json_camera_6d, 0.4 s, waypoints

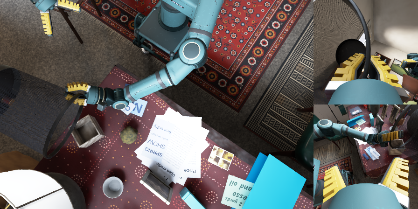R -308 -276 764, 59 68 43, -73 68 -6, 87. L -316 -46 801, -84 -12 -53, 27 -93 -23, 0. Camera 1064, 0 -19 -98
{"right": {"position": [-0.308, -0.276, 0.764], "rotation": [0.330, 0.277, -0.902, -0.734, 0.677, -0.060], "gripper": 0.087}, "left": {"position": [-0.316, -0.046, 0.801], "rotation": [0.464, 0.337, -0.819, 0.274, -0.934, -0.230], "gripper": 0.000}}

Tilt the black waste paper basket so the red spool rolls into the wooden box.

{"right": {"position": [-0.308, -0.276, 0.764], "rotation": [0.330, 0.277, -0.902, -0.733, 0.677, -0.061], "gripper": 0.087}, "left": {"position": [-0.292, -0.036, 0.799], "rotation": [0.575, 0.396, -0.716, 0.337, -0.912, -0.234], "gripper": 0.000}}
